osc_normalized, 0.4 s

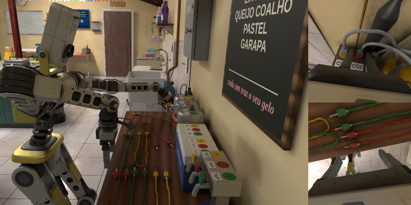R 344 -291 102, 0 0 -100, 0 -100 0, 110. L 697 460 83, 81 0 -58, 0 -100 0, 37. Base. Camera 489 -1087 553, 2 96 -28, 100 -1 2

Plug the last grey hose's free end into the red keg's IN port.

[0.000, 0.000, 0.000, 0.000, 0.000, 0.000, -1.00, -0.028, 0.003, 0.025, -0.002, -0.021, 0.000, 0.32, 0.000, 0.000, 0.000]
